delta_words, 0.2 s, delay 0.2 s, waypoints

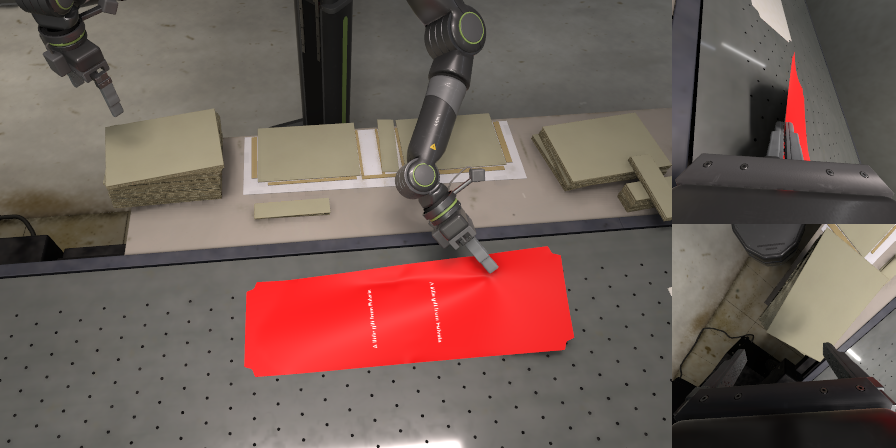R -447 689 735, 0 100 0, 77 0 -64, 110. L 282 857 466, 65 46 -60, -17 -68 -71, 2. Camera 919, 0 84 54, 100 0 0

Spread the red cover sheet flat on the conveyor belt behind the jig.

R right 1 tipaway 0 L right 5 down 36 away 10 tipaway 5 ccw 11 tipleft 14 close 1
